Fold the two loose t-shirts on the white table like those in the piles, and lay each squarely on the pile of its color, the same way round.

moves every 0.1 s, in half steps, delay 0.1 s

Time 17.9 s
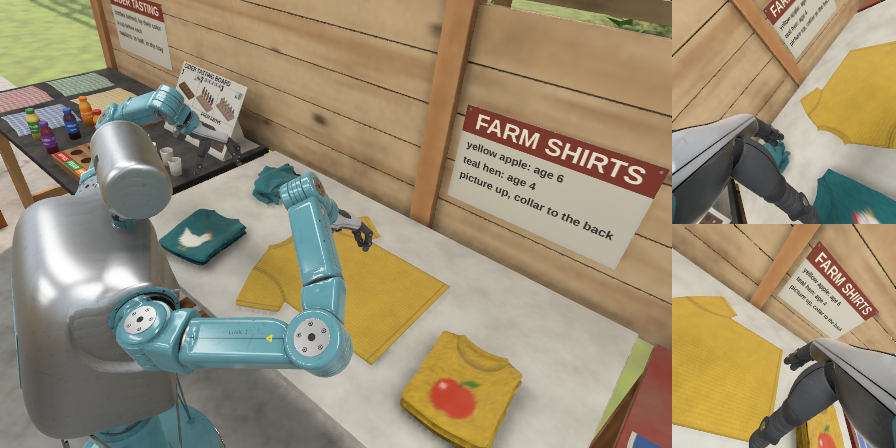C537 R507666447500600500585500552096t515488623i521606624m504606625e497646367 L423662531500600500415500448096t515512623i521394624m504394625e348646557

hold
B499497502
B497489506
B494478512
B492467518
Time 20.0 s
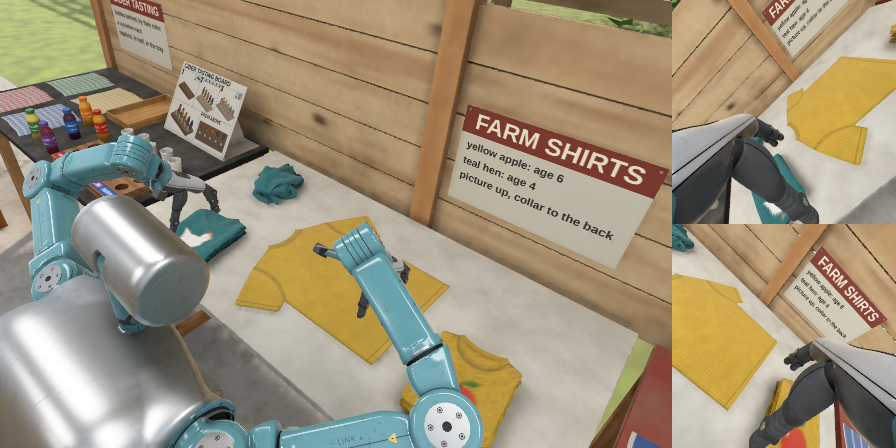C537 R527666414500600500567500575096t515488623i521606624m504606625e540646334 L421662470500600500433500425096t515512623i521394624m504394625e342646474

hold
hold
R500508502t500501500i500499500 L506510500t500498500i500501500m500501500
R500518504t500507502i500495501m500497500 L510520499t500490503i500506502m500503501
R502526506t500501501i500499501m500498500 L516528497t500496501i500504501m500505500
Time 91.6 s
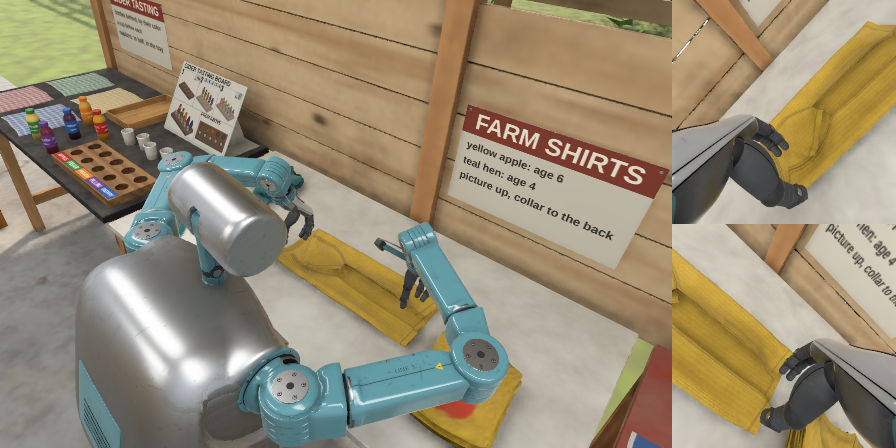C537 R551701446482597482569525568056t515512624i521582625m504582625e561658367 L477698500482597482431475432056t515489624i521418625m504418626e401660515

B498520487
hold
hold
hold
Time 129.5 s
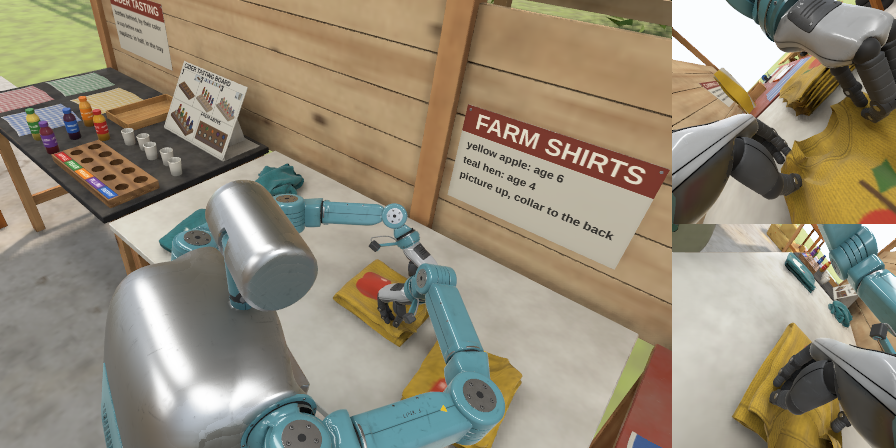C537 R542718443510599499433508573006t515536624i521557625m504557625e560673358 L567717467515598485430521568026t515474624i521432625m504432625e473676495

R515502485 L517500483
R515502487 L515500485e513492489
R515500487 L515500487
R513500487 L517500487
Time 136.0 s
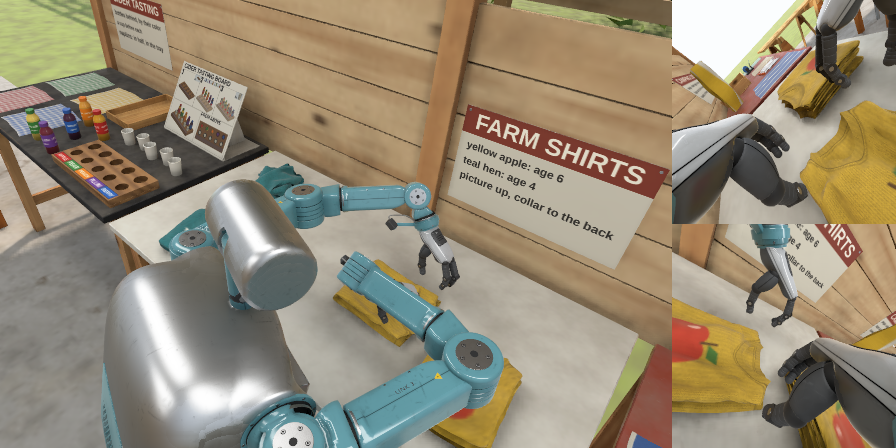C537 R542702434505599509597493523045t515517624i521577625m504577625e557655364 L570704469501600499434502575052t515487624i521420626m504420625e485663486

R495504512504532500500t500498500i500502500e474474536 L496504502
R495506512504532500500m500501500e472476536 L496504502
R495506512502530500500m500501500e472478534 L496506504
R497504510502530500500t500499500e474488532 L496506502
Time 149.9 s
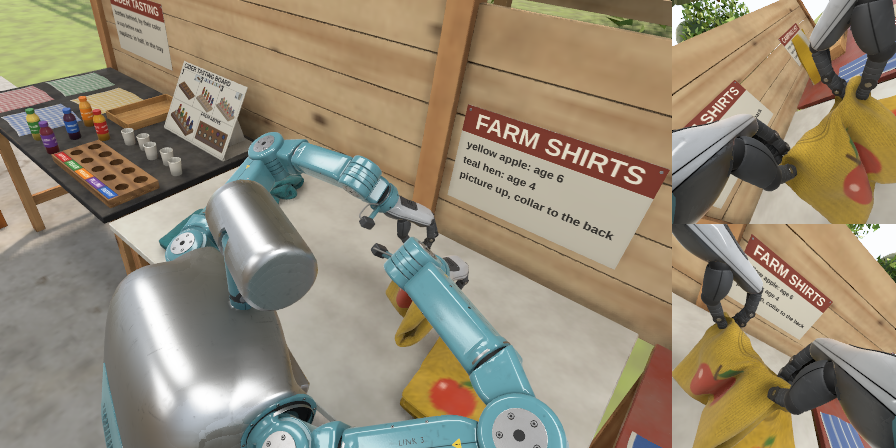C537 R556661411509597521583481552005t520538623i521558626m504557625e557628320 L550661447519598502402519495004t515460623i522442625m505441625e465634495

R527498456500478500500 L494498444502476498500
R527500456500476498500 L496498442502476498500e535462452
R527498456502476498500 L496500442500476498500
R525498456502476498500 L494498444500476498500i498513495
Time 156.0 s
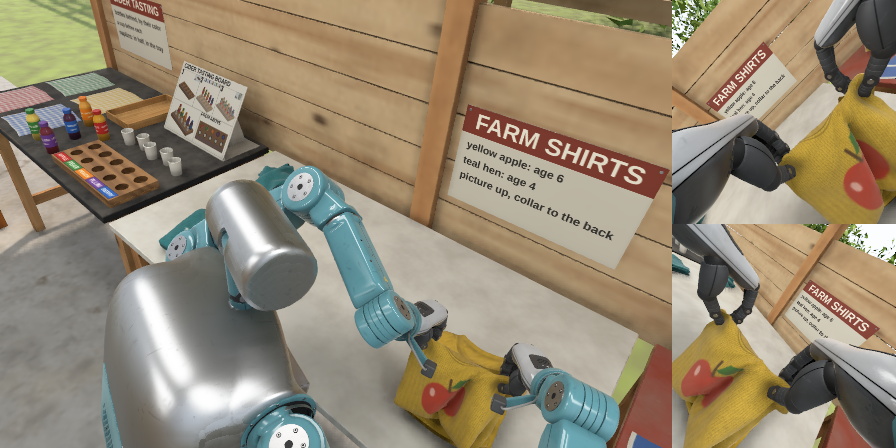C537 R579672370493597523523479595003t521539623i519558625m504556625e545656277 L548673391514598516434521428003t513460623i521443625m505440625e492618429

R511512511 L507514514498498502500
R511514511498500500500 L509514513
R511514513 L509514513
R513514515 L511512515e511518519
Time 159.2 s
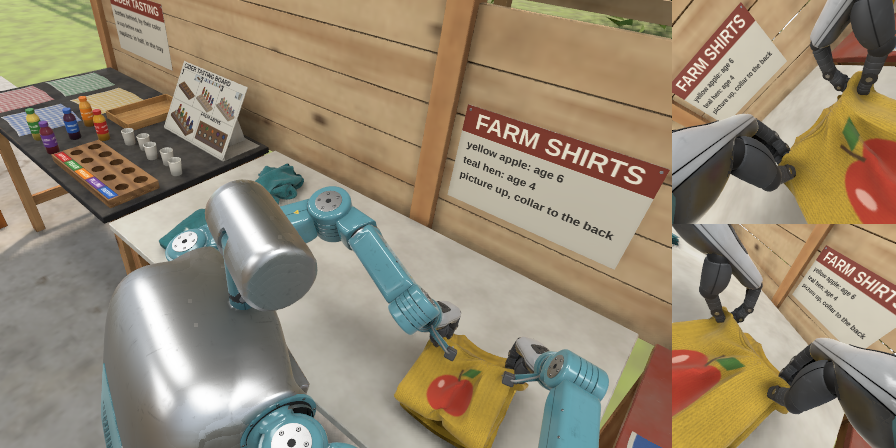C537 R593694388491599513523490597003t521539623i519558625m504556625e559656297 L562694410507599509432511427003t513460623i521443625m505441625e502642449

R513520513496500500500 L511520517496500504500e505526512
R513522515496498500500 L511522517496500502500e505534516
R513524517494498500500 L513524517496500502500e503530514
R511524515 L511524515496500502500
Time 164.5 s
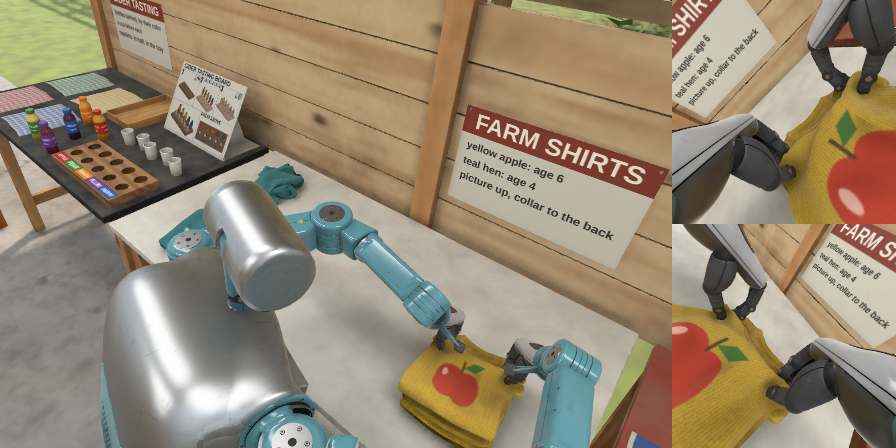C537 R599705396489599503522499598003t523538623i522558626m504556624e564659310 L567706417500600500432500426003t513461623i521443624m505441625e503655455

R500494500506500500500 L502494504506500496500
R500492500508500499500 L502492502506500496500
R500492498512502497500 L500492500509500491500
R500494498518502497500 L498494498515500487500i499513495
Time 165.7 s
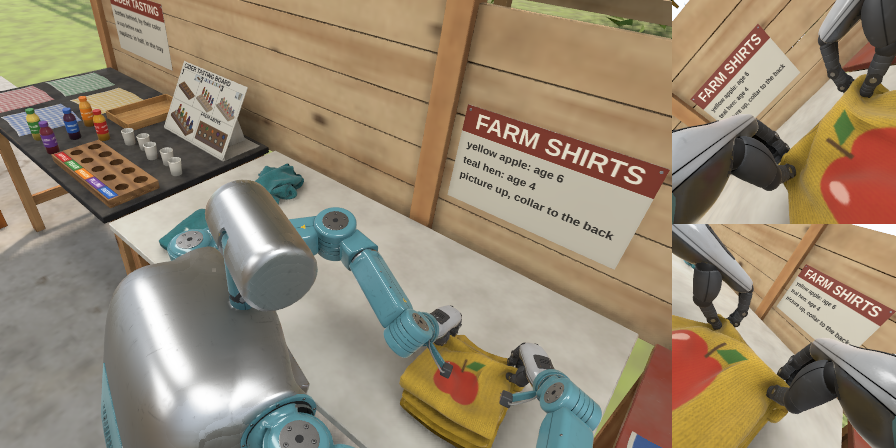C537 R599701396496593537524465590003t522539623i522558626m504556624e558666296 L568702418524593527437536431003t514460623i521443625m505441625e504657450

R500504498
R502502500504500500500 L500502500504500498500
R500500500
hold
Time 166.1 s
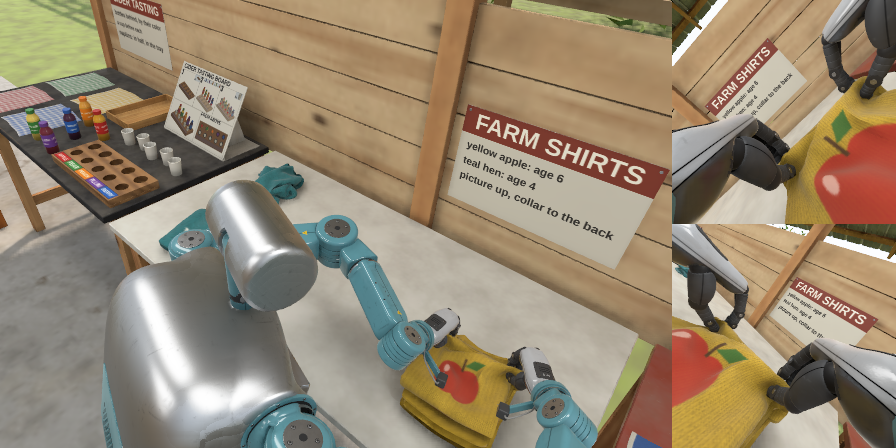C537 R599701396499589546524456586003t522539623i522558626m504556624e556669293 L568702418530589534440545435003t514460623i521442625m505441625e505660449

hold
hold
L500502500
R502504500 L500504500
hold
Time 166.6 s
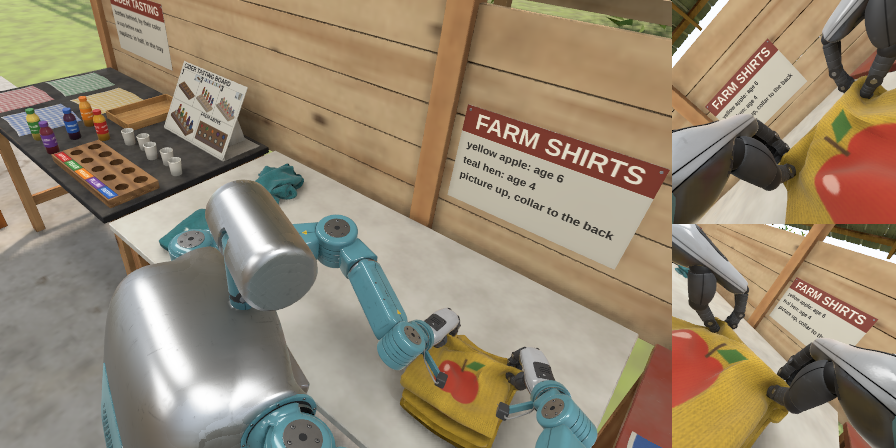C537 R599701396499589546524455586003t522539623i522558626m504556624e556669293 L568702418530589534439546435003t514460623i521442625m505441625e505660449

hold
L500500502
hold
R500500502t496519493i498484494m500495498 Lt504483493i499512495m500508497
Rt494510497i498490496m500498499 L502500502t503491497i499508497m499505498e500512502
R500498504t493498500i499500498m500503500 Lt502503501i500499500m499500500e498514504
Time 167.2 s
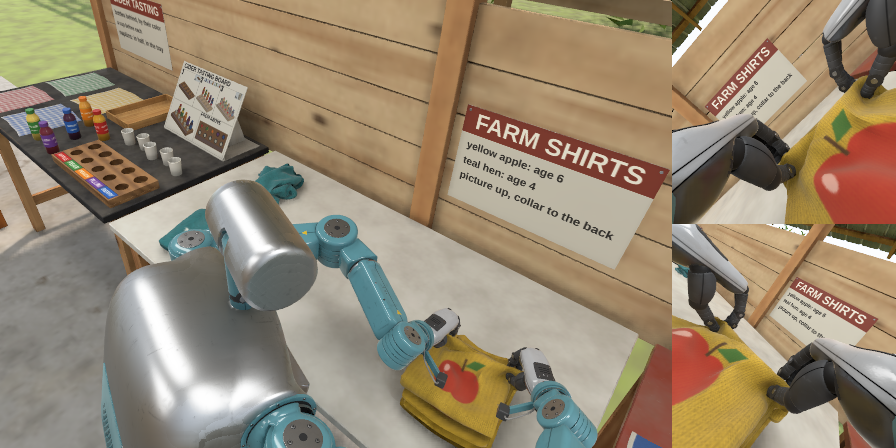C537 R599702396499589546524456586003t522539623i522558626m504556625e556669293 L568702418530589534439546435003t514460623i521442625m505441625e504660449

R502498506t494494500i499503499m500505500 L504500504t501507501i500497500m500499500
R502498506t494493500i500504499m500505500 L504498504t501510501i500494500m500495500
R502500506t496492500i500505500m500506500 L504498506t500510500i500494500m500495500
R503500508t497492500i500505500m500505500 L504498506t500508500i500495500
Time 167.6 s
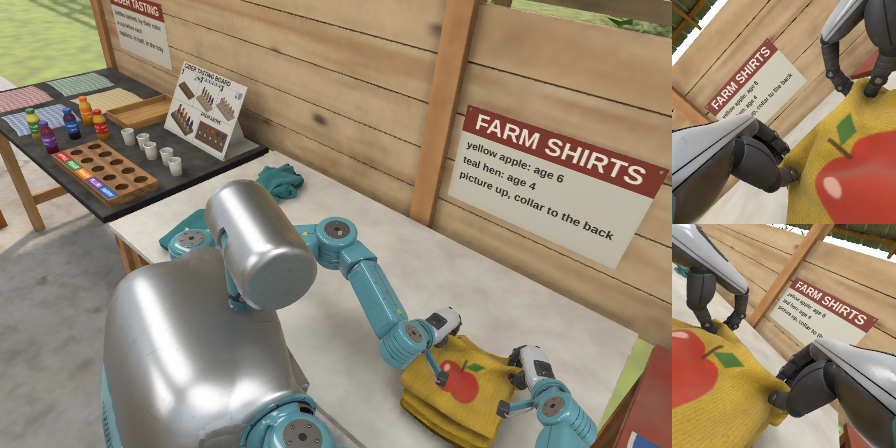C537 R600701397499589546524455586012t516534624i521561625m504561625e557669294 L569702419530589534439545435012t515466624i521439625m504439625e504662449

R501498508t500495500i500505500m500504500 L504498506i500496500m500497500
R503498508t501496500i500505500m500505500 L506498504t500504500i500496500m500495500
R503498508t501497500 L506498506i500496500
R503496508t501495500i500505500m500505500 L504498506t500504500i500496500m500495500
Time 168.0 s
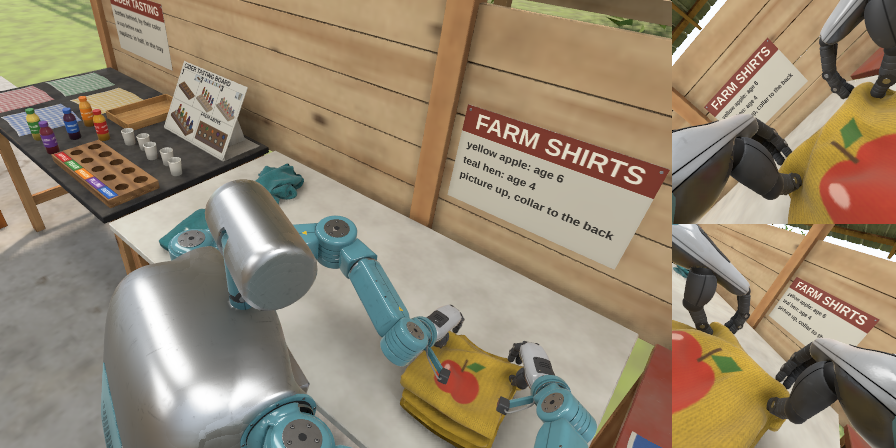C537 R600701398499589546524455586026t514526624i521567625m504567625e558669296 L570701420530589535439546435026t515474624i521433625m504434625e504662450

R502496506m500504500 L504496506t500504500i500496500m500496500
R502496506t500495500i500505500m500505500 L504496504t500505500i500495500m500495500
R501496508t500496500i500504500m500504500 L504496504t500505500i500496500m500495500
R501496508t500495500i500505500m500505500 L504496504t500505500i500496500m500496500
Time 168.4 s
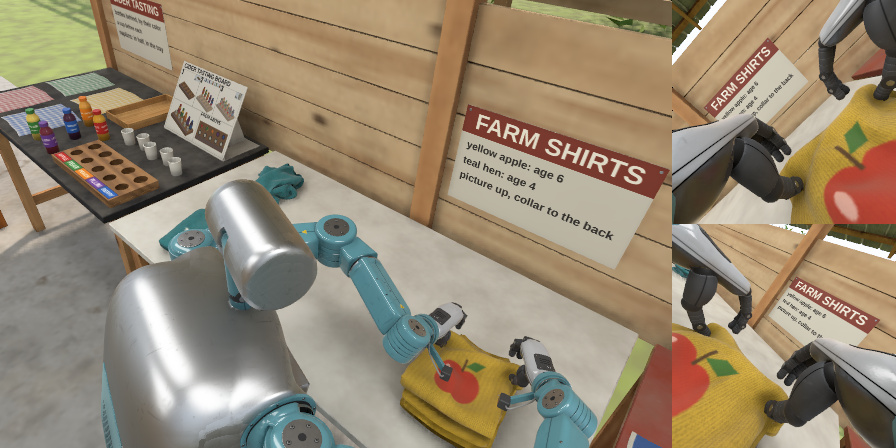C537 R601700400499589546524456586036t515521624i521572625m504572625e558668297 L571701421530589534439546435036t515479624i521428625m504428625e504661451

R500496504t500495500i500505500m500505500 L504496504t500505500i500496500m500496500
R502496502t500495500i500505500m500505500 L502496504t501504500i500495500m500496500
R500494502t500495500i500504500m500504500 L502496502t501504500i500495500m500495500
R500492502m500503500 L500494500
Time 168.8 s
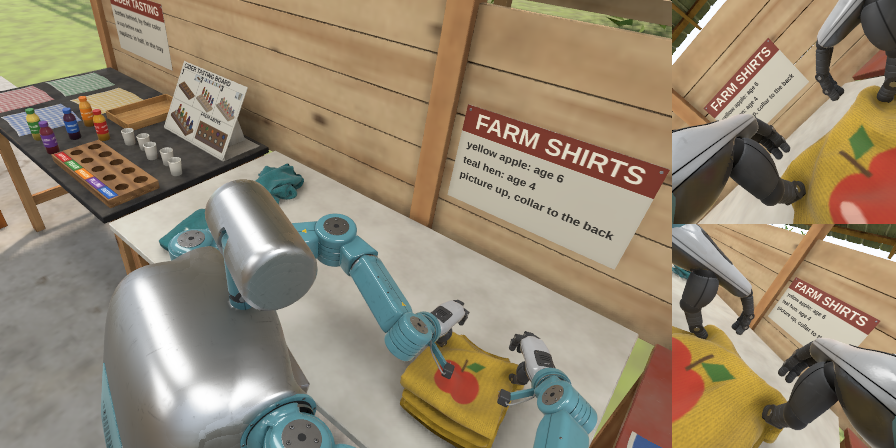C537 R601699401499589546524455586048t515516624i521578625m504579625e559668298 L571700422530589535439546435047t515485624i521422625m504422625e504661451

R500490500 L500490500
R500486498 L498484500
R500480496 L498478498
R498474494e497482492 L496474496
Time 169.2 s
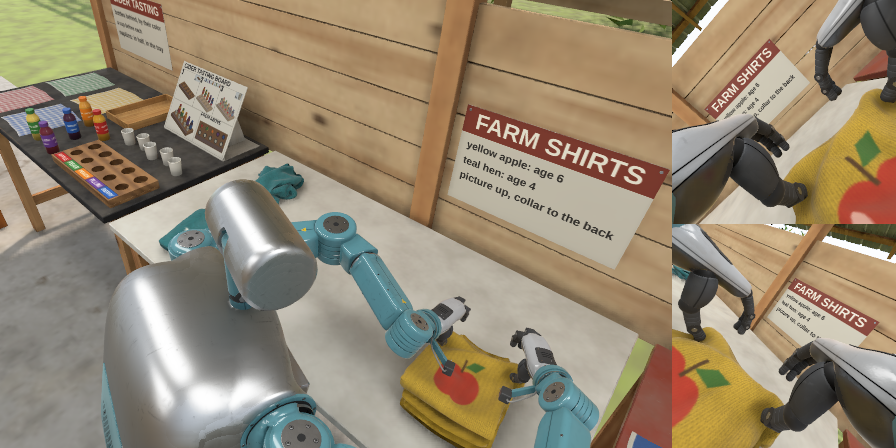C537 R601697401499589546524455586054t515512624i521581625m504581625e559667298 L571698422530589534439546435053t515487624i521419625m504419625e504660451

R498468494 L496470496
R498468496 L496468496
R500468496 L498468496
R500472494 L498470496e498478498
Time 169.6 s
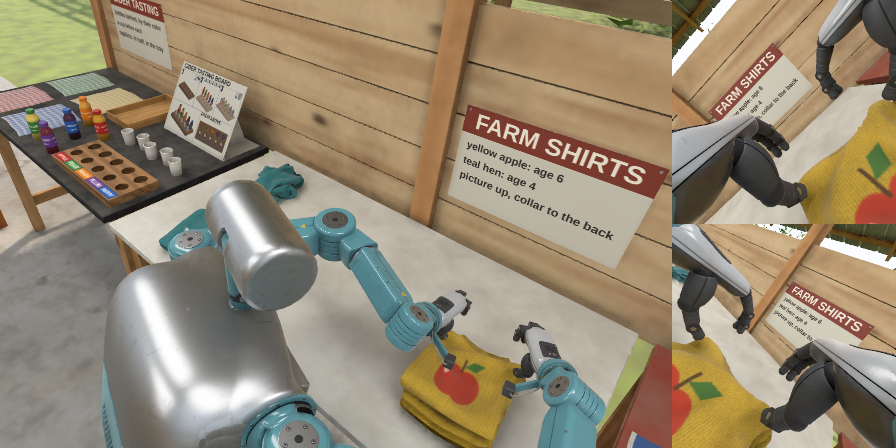C537 R600691400499589546524455586054t515512624i521581625m504581625e558664297 L570691421530589534439546435053t515487624i521419625m504419625e504657451

R500472494 L498474496
R498476496 L496478496
R500482498 L498484498
R500490498 L500488500
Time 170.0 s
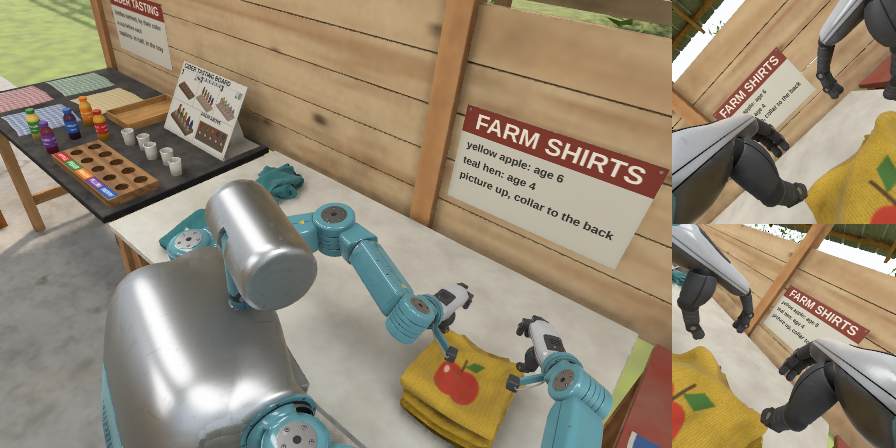C537 R600685399499589546524455586054t515512624i521581625m504581625e558662296 L570686420530589535439546435053t515487624i521419625m504419625e504653451

L500494500
R500500500
hold
R500500500
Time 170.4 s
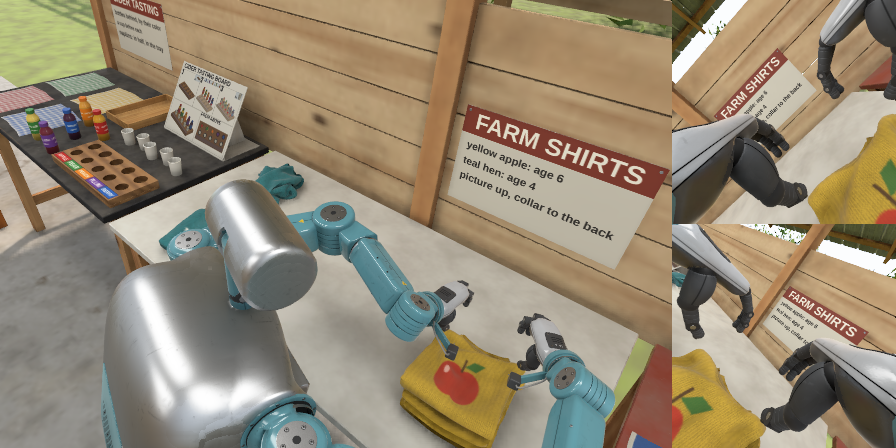C537 R600684399499589546524455586054t515512624i521581625m504581625e558662296 L570684420530589534439546435053t515487624i521419625m504419625e504652450

hold
hold
R500498500
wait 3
L498500506500512498500i500501500m500501500
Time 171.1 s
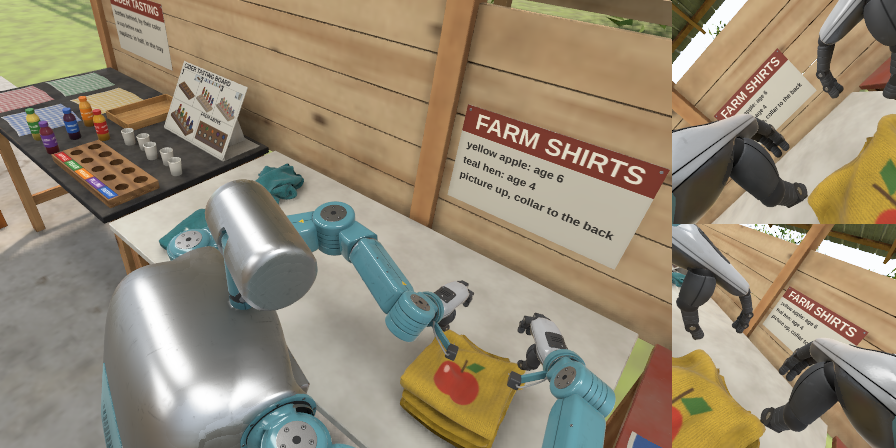C537 R600683399499589546524455586054t515512624i521581625m504581625e558661296 L570684420530589534439546435053t515487624i521419625m504419625e504652450

L497500514500524498500t500498500
L495500520500530500500t500499500i500502500m500502500
L494500522500532500500t500498500i500502500m500502500
L494502526498532500500t500495500i500503500e471496570
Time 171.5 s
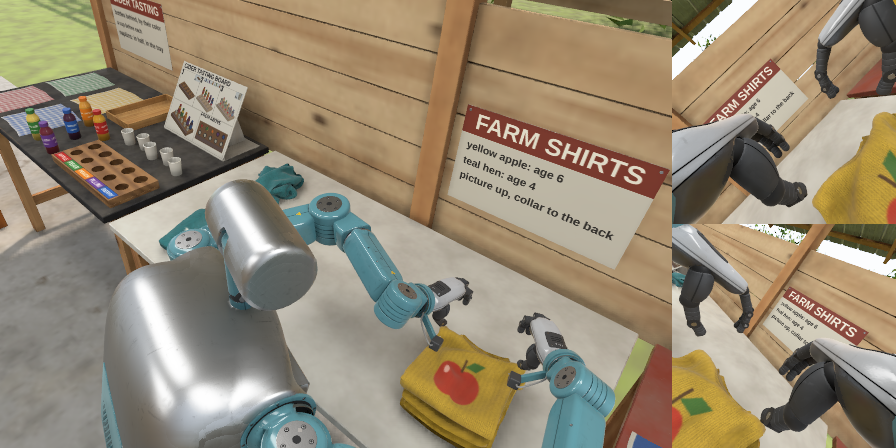C537 R600683399499589546524455586054t515512624i521581625m504581625e558661296 L569684422535589530431546444051t515486624i521420625m504420625e501652459

L494502530498530500500t500498500m500502500e465496573
L494500532500530498500t500496500i500503500m500502500e463502569
L494500532500530498500t500491499i499506499m500504499e460504565
L496502532500530500500t500499500i500501500m500501500e456504563
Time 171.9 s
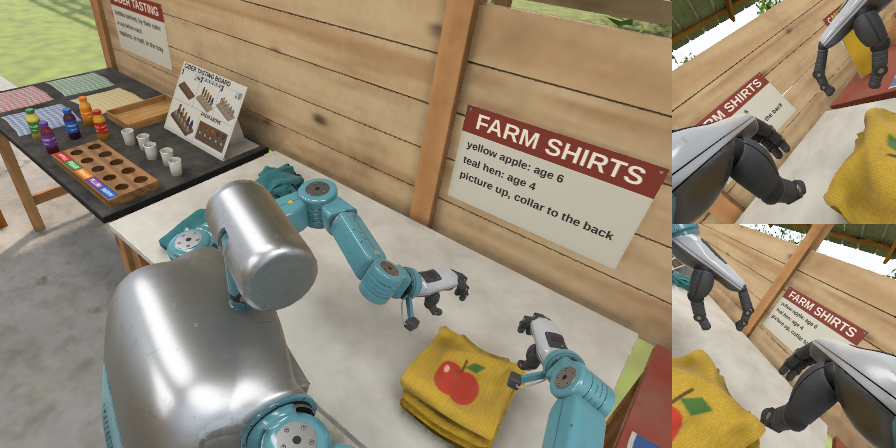C537 R600683399499589546524455586054t515512624i521581625m504581625e558661296 L568684429542588520420547463044t516482624i521424625m504422625e494652473

L498502532500530500500t500494500i500504500m500503500e456506557
L500502530498530500500t500504501i500498501m500501501e454508555
L504504528498530500500t500502500i500500501m500502500e455510549
L506502526500530498500i500499500e457510543
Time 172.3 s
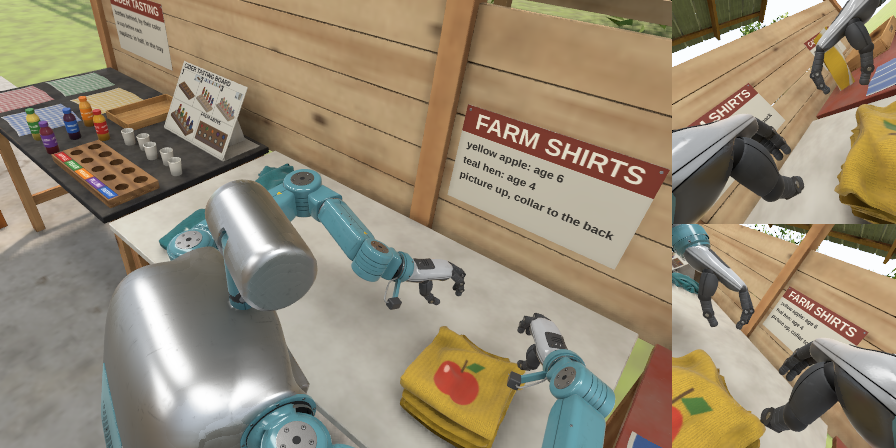C537 R600683399499589546524455586054t515512624i521581625m504581625e558662296 L568685434545588511414547479037t516478624i521427625m504425625e485653486

L508502524500530498500i500501500e460508537
L511508521498532500500
L517512519498534500500t500499500i500501500m500501500
L521518519500534498500t500496500i500503500
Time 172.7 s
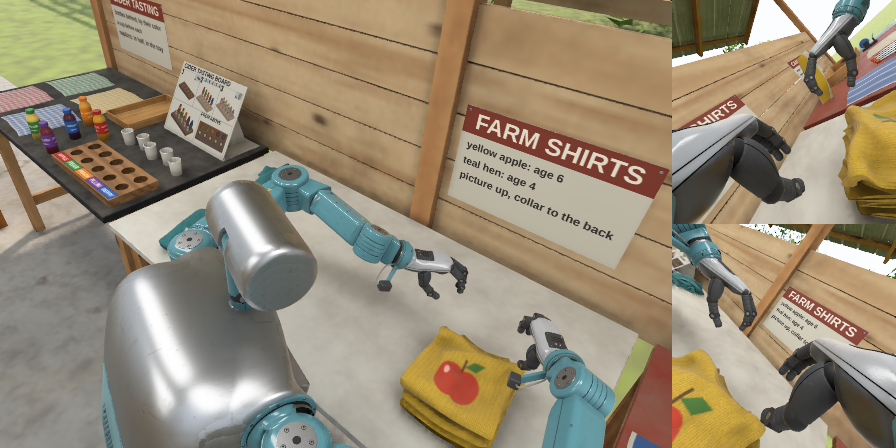C537 R600683399499589546524455586054t515512624i521581625m504581625e558662296 L570686439547588499412547502039t515481624i521426626m504426625e477655494

L523524518500534498500t500499500i500502500m500502500
L525530520498534498500t500497500i500504500
L525532518498532498500t500492499i500507499m500504499
L521528513498528500500t500499500i500501500m500501500e507470491
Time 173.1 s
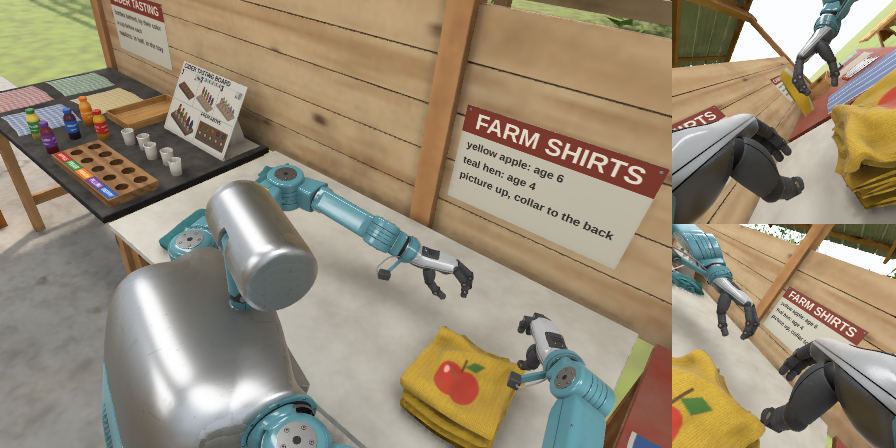C537 R600683399499589546524455586054t515512624i521581625m504581625e558662296 L575692443546588487415548523034t516478624i521430626m504428625e473656496

L516522505498522500500i500497500e511456485
L514524493498520500500e528428464
L516520505500516498500i500499500
Re500498500 L524516524500518494500e545408425
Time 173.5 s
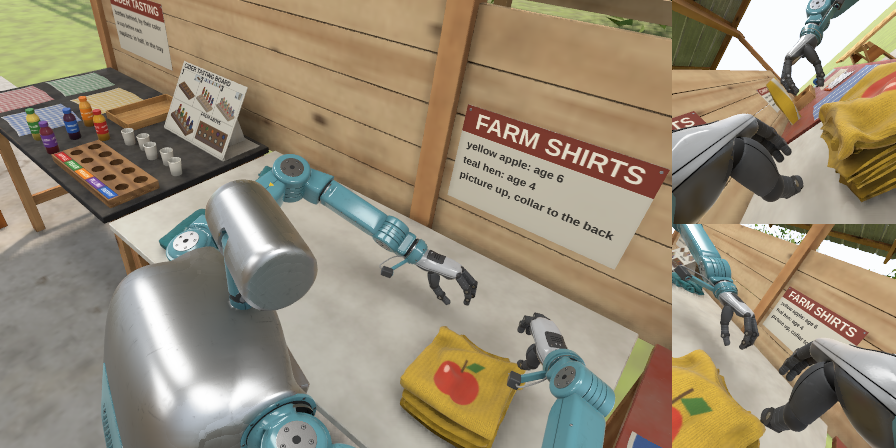C537 R600683399499589546524455586054t515512624i521581625m504581625e558661296 L578697443543588479420548535033t515477624i521429625m504429625e476647493

Re500496500 L526522528500526496500t500499500m500501500e551454428
L521530519500534500500t500497500i500502500e549506447
R500500500 L519534513500534502500t500500501i500501500e544542467
L515526509500534500500t500498500i500503500m500501500e537558479
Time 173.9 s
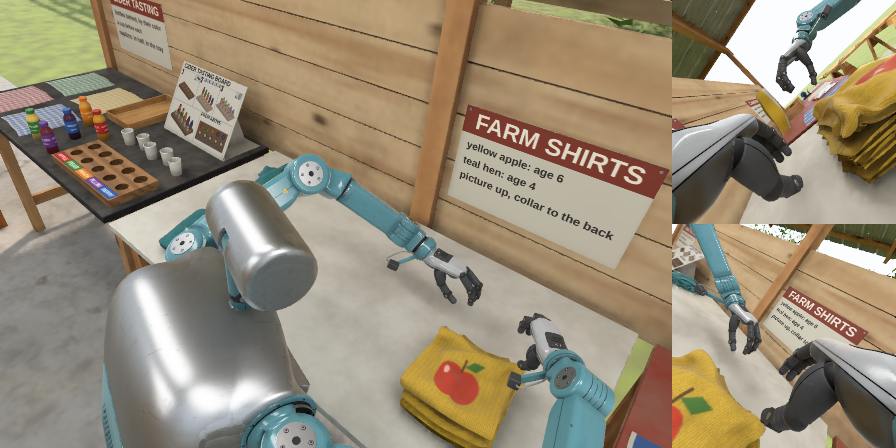C537 R600683399499589546524456586054t515512624i521581625m504581625e558661296 L583701447541586471429550549031t515476624i521430625m504429625e486637479

L511520507500532500500t499500500i500501500e533564482
L506510504500522500500i500499500
Li500499500
L500500500
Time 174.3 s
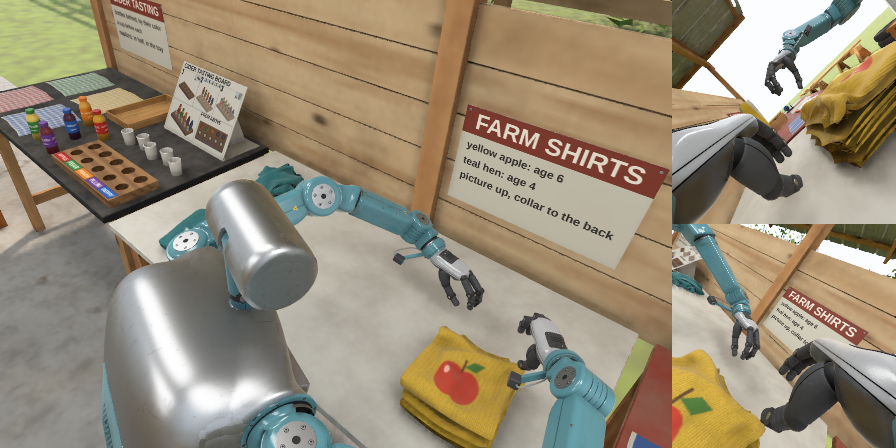C537 R600683399499589546524455586054t515512624i521581625m504581625e558661296 L585705448534587463441550563029t515475624i521431625m504430625e493648475

hold
hold
hold
Rt500501500m500499500 L498494498500486500500t500501500i500499500
Rt500502500i500499500m500498500 L496488496502474502500t500502500m500499500e472464530
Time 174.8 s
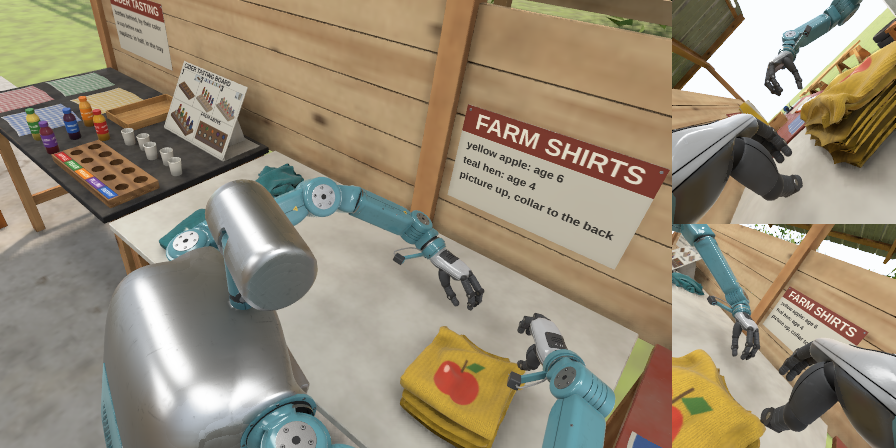C537 R600683399499589546524455586054t515512624i521581625m504581625e558661296 L585705448534587463441550563030t515476624i521431625m504430625e493648475

Rt500505500i500497500m500499500 L491480493502470504500e460462537
Rt500502500i500498500m500498500 L491476491502470502500i500498500m500498500e464468532
Rt500504500i500497500 L491472489500470502500e466470526
Rt501510500i500494500m500496500 L491472489500470504500t501501500
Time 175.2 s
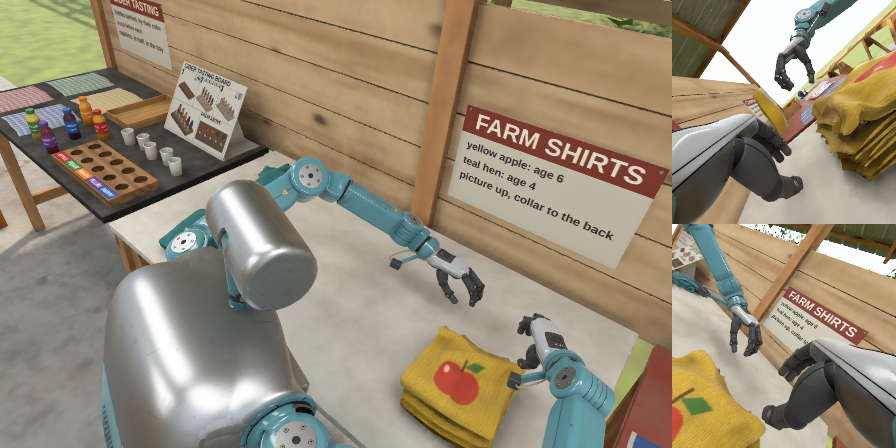C537 R600683399499589546524455586049t515515624i521578625m504579625e558661296 L584701447540588473427548549033t515477624i521429625m504429625e486641481

Rt500501500i500499500m500499500 L489470489502470504500m500499500
Rt500506500i500496500m500497500 L489472489502470504500t500502500i500499500m500499500
Rt500496500i500501500m500499500 L489472489502470504500m500499500
Rt500498500m500498500 L489474487502470504500t500502500i500498500m500498500
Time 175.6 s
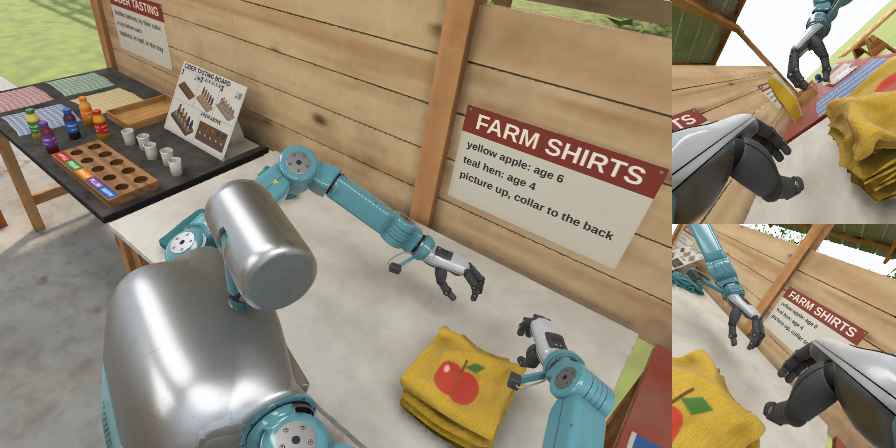C537 R600683399499589546524455586040t515521624i521574625m504576625e558661296 L582695445542589483417546532036t515479624i521428625m504428625e480637485

L491476487502470502500i500499500m500499500
Rt500500501i500499500m500498500 L491480489500468502500i500499500m500499500
Rt500504500i500498500m500499500 L491486489500468504500t500501500i500499500m500499500
Rt500501500i500499500 L491490489502470504500
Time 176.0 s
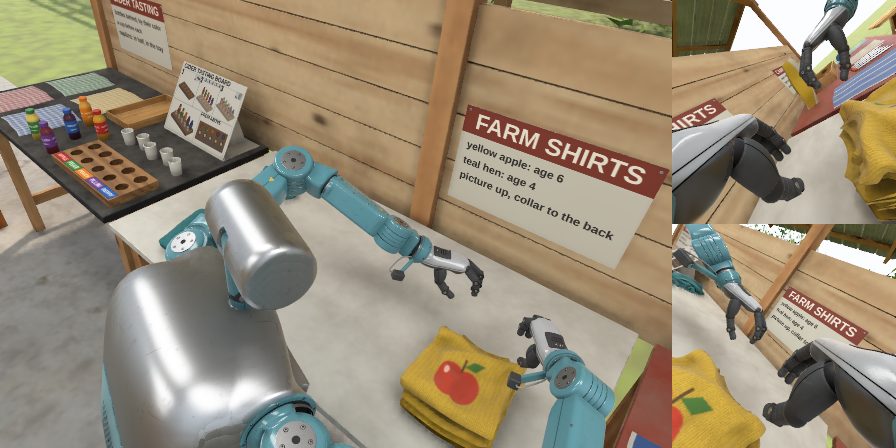C537 R600683399499589546524455586041t515519625i521575625m504575625e558661296 L580690443543590493411544512038t515480624i521426625m504426625e478639488

R502500502498502498500 L493494484502470502500
R502502506496504496500 L493498482500468502500
R505504512496506496500 L495502480498466504500e528490466
R507506514496506496500 L497502478498468504500e529484460
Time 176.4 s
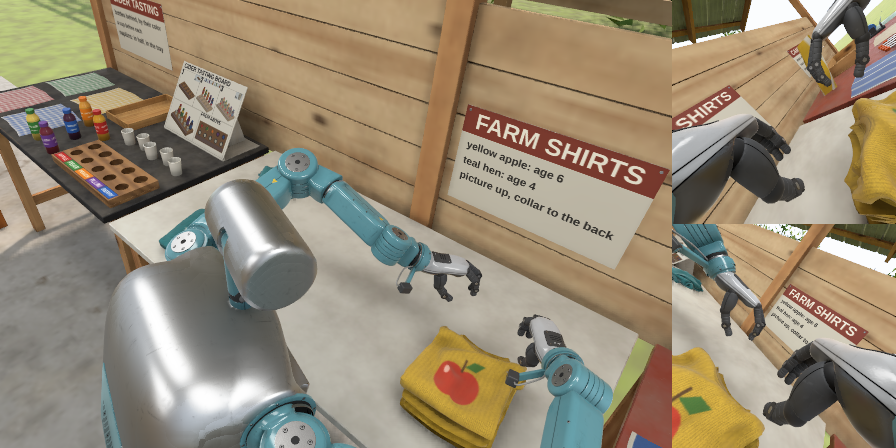C537 R600684399500589545525457587040t515520624i521574625m504574625e558660296 L578689440542591502409542495040t515480624i521426625m504426625e482639485

R507508518494506496500 L498504476500468504500
R509512521494504496500 L500506474500468504500
R511510521494504496500 L500502472500468502500
R511514521494506496500 L500504472498468502500
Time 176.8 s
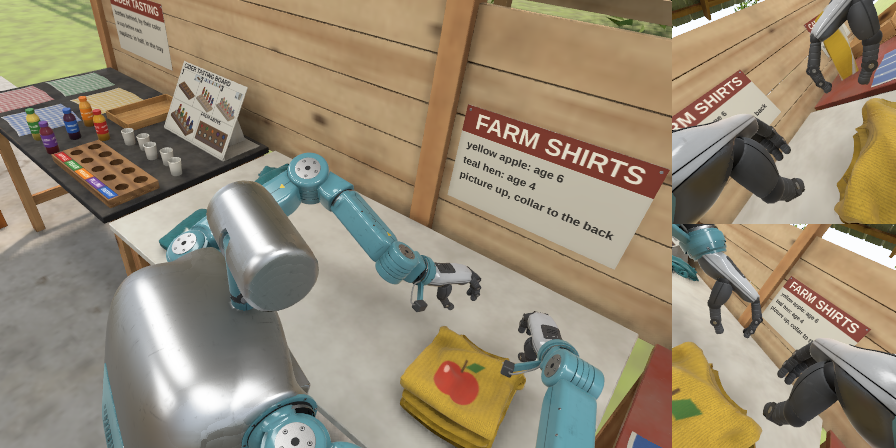C537 R602685403504591541527459587040t515519624i521574625m504574625e560659300 L578690436538592511412539473040t515480624i521426625m504426625e488636475

R511514521496506496500 L502506474498468504500
R509514521496506496500 L504506476498466504500
R509516517494506496500 L503506478500468504500
R507516516494504496500 L503506480500468504500e527524450
